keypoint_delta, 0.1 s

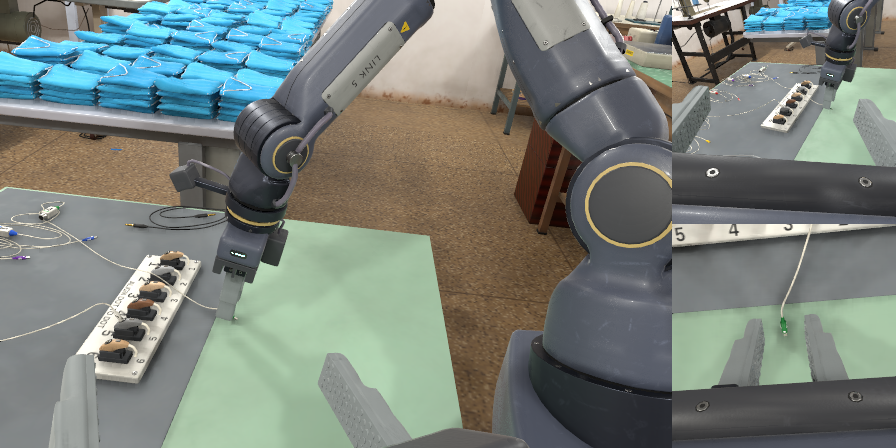R -93 419 565, -21 98 2, 7 0 100, 30. L -34 188 187, -39 7 92, 90 23 37, 110. Camera 448, 4 47 88, 100 -10 0

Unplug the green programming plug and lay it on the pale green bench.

R516464500488498500488498500 L500500500500500500500500500
